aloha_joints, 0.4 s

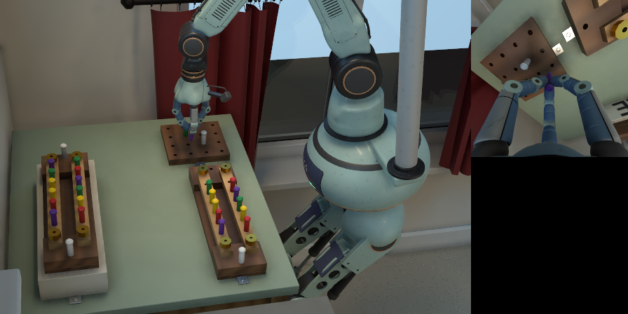R joints 11 13 124 3 34 -40, 363 -72 101, 0 0 -100, 89 45 0, 7, tips 0 -12 146, 10 5 146, -10 5 146. Torso joints 242. Base. Camera 659 1476 1155, -21 -78 -59, -97 22 5
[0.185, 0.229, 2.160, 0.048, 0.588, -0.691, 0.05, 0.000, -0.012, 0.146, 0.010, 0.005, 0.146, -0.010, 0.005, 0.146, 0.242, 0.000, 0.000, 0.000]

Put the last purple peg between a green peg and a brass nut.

[-0.017, 0.182, 2.175, 0.000, 0.621, -0.167, 0.00, 0.000, -0.001, 0.141, -0.005, -0.003, 0.137, 0.005, -0.003, 0.137, 0.242, 0.000, 0.000, 0.000]
